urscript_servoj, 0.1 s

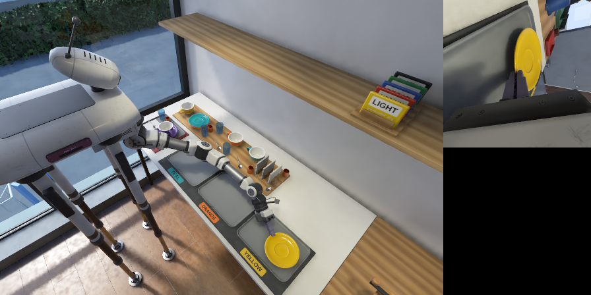R joints 29 66 79 60 89 34 122, 512 -730 38, -22 -81 -55, -14 -53 84, 3. Torso joints 633. Base. Camera 17 -912 1123, 46 52 -72, 75 -66 1
servoj([0.5127, 1.1548, 1.3771, 1.0425, 1.5601, 0.6008, 2.1302])
rq_move(248)
set_torso([0.633])
set_base([0.000, 0.000, 0.0000])

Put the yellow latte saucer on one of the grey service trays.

servoj([0.5152, 1.1594, 1.3801, 1.0394, 1.5618, 0.6073, 2.1236])
rq_move(223)
